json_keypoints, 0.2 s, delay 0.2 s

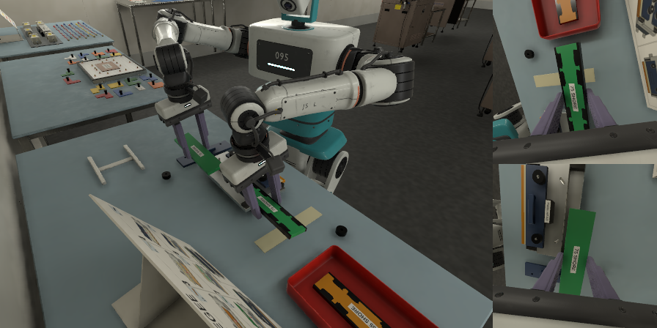R 488 -41 966, -15 0 -99, 96 -23 -15, 49. L 529 238 952, -24 5 -97, 94 -23 -25, 48. Base. Camera 915 506 1404, -62 -52 -59, -65 76 0
{"right": {"points": [506.5, -40.3, 1084.4, 454.6, -32.7, 971.0, 521.4, -48.4, 960.6]}, "left": {"points": [558.6, 231.1, 1068.4, 561.5, 229.9, 943.7, 497.3, 245.3, 960.7]}, "base": [0.0, 0.0, 0.000]}

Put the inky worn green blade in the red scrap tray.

{"right": {"points": [515.4, 43.8, 1067.2, 458.5, 50.5, 957.1, 518.7, 36.7, 943.3]}, "left": {"points": [566.4, 358.5, 1065.3, 582.2, 355.1, 942.4, 521.8, 369.4, 950.1]}}
